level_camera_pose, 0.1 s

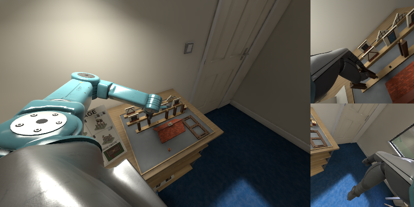R 407 309 59, 0 100 0, 68 0 73, 96, tips 15 -12 123, 21 106 124, 4 106 125. L -43 505 450, 0 100 0, 46 0 -89, 3, tips 16 -33 124, 16 -59 125, 7 -44 69. Base. Head 43 41. Camera 617, 0 66 75, 100 0 0
R602577265500600500568500573096t500500500i500500500m500500500 L489626362500600500546500411003t500500500i500500500m500500500 B500500500 E500500

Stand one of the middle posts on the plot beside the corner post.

L488618362500600500546500411000t501490497i502511496m500500498 E499500
